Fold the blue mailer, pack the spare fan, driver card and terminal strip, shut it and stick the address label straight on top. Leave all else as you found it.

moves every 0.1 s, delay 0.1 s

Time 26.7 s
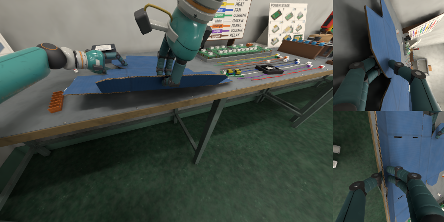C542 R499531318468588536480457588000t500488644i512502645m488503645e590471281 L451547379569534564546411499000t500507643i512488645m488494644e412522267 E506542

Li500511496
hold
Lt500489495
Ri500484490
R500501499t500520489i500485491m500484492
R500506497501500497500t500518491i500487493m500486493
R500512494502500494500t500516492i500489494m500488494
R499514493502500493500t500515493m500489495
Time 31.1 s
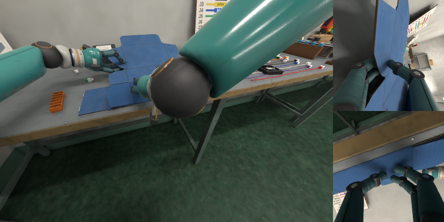C542 R487545329470546583405476479010t500488641i512519643m488511643e561470288 L451544378571530564549414486000t500505643i512490645m488490646e412523266 E506542

R503509503500501498500t500489504i500505505
Rt500493503i500505505
Rt500493502i500505505
Rt500493502i500506505
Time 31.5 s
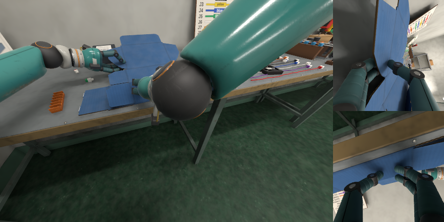C542 R487545329470546583405477478024t500480644i512520645m488522646e561470288 L451543378571530564549414486000t500505643i512490645m488490646e411523266 E506542

Rt500493502i500507505
Rt500494502
Ri500508504
Ri500509504
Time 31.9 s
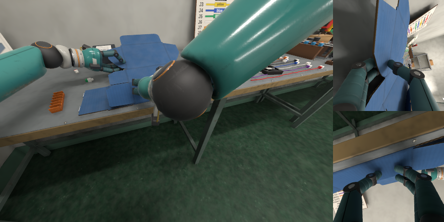C542 R487545329470546583405477478028t500476645i512520646m488523646e561470288 L450543378571530564549414486000t500505643i512490645m488490646e411523266 E506542

hold
Ri500510504
hold
Ri500511503
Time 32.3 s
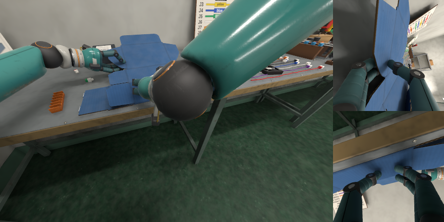C542 R487545329470546583405477478029t500476646i512521646m488523646e561470288 L451543378571530564549414486000t500505643i512490645m488490646e411523266 E506542

hold
Li500508497m500515493
Ri500511503
Ri500511503
